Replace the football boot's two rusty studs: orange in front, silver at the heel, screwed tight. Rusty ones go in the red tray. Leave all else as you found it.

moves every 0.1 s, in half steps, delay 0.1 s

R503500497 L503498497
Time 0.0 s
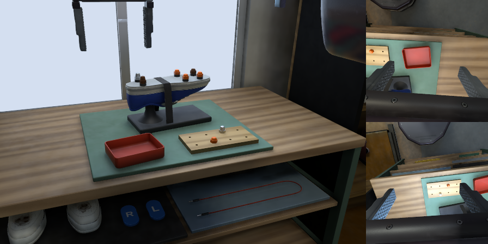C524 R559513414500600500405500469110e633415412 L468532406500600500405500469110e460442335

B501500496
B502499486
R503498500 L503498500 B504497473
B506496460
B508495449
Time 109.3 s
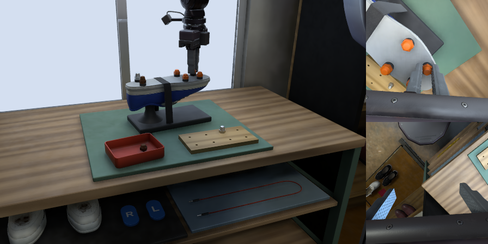C524 R611513428500600500404500528110e672415385 L508567499500600500551500586015e497449439

L501496496500550500500
L501496496500550500500
L501496496500546500500
L501496496500534500500
L501496496500524500500
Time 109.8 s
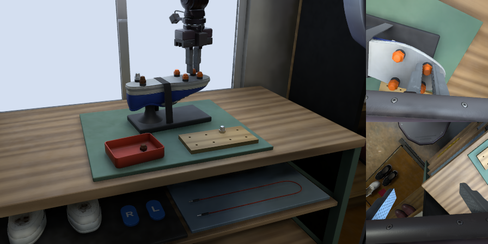C524 R611513428500600500404500527110e672415385 L508567499500600500582500557015e500447439

L501496496500518500500
L501496496500516500500
L501496496500518500500e501504504
L501498496500500500500e503504506
hold
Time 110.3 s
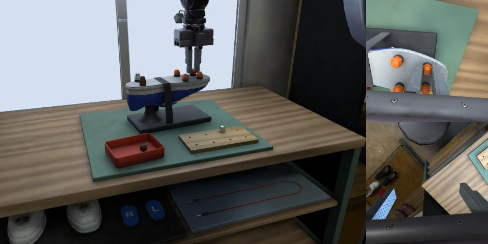C524 R611513428500600500404500527110e672415385 L508567499500600500590499543015e501446440

hold
hold
hold
L501498496500518500500
L501498496499532501500e501508504
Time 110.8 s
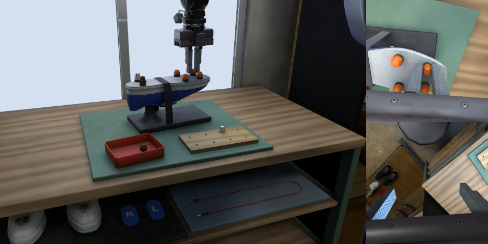C524 R611513428500600500404500527110e672415385 L508567499500600500591499542015e501446440

L501498496499526501500
hold
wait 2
L500498497500508500513
hold
hold
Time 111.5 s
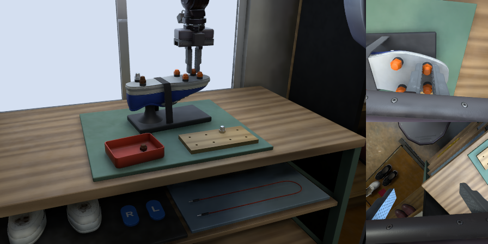C524 R611513428500600500404500528110e672415385 L508567499500600500594500534015e500447440

hold
hold
hold
L503496497
hold
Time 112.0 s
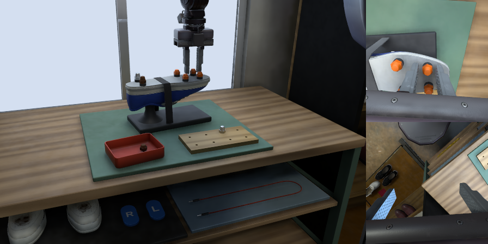C524 R611513428500600500404500527110e672415385 L508567499500600500595500531028e501447440

hold
hold
L501488499
L500476497
L500458494500504500500
L493444490500514500500
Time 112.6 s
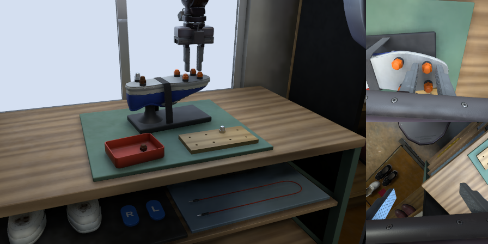C524 R611513428500600500404500528110e672415385 L508565499500600500595500531028e501445439

L472452474500544500500e481478466
L451470455500576500500e475478460
L439488448500594500500e489474466
L437496446500600500500e486482469
L440500446500600500500e488486470
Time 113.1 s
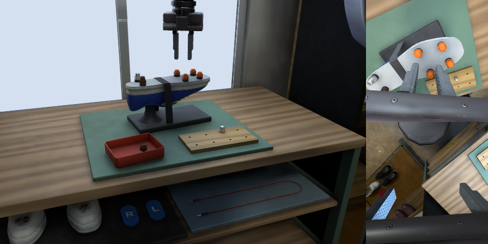C524 R611513428500600500404500527110e672415385 L497555490500600500596500470028e495437427

L440500446500600500500e495484474
L437500446499600501500e492488474
L439500448500600500500e491490476
L446500452500590500500e493492481
L454500458500578500500e493496484
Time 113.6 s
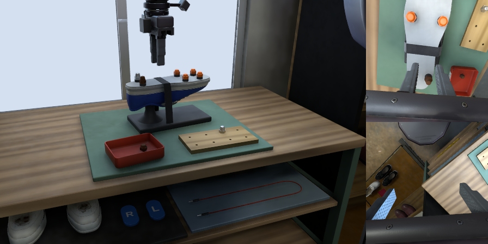C524 R611513428500600500404500528110e672415385 L479556476500600500532500405028e493433419

L468500470500556500500e497498491
L481500480500534500500e503498500
Le501500504
L499498496500504503500
hold
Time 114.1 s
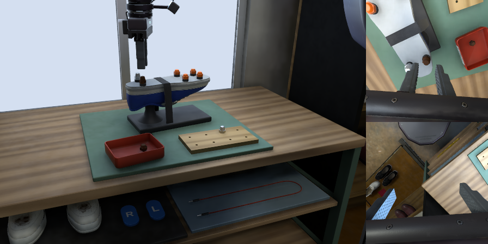C524 R611513428500600500404500528110e672415385 L473556470501600500495500400028e493432417

hold
L501504496
L500514497
L501526499
L501534499
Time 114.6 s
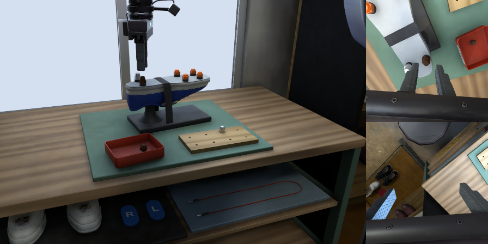C524 R611513428500600500404500527110e672415385 L472559470500600500495500400028e492434419

L501530499500502500500
L501522499
L500516497
L501512496
L503504497
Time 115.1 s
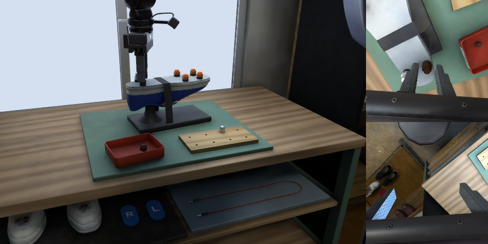C524 R611513428500600500404500527110e672415385 L472566470500600500494500400028e490438421

hold
hold
L500498497500500500472
hold
L503498497
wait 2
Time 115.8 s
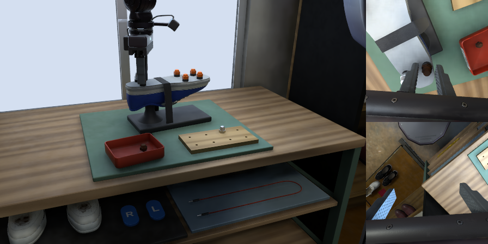C524 R611513428500600500404500528110e672415385 L472567470500600500494500400027e490438422

hold
hold
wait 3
L501498496500462500500
L501498496500420500500
L501498496501398499500
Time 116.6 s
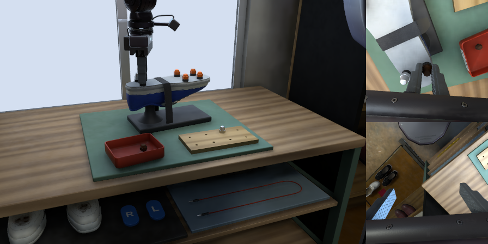C524 R611513428500600500404500528110e672415385 L472567470500600499514499401015e487440419

L501498496503388500500
L501498496500386500500
L501498496500384500500
L501498496500384500500
L501498496500384500500
